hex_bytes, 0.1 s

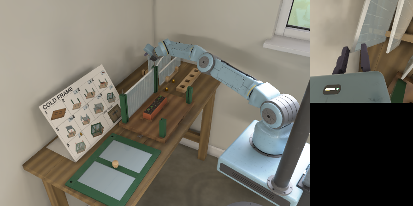R -35 861 1606, -46 65 61, 77 63 -9, 30. Base. Camera 1018, -1 60 80, 100 1 0

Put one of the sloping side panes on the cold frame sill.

7FD7FF7FB800800800FF0800800800
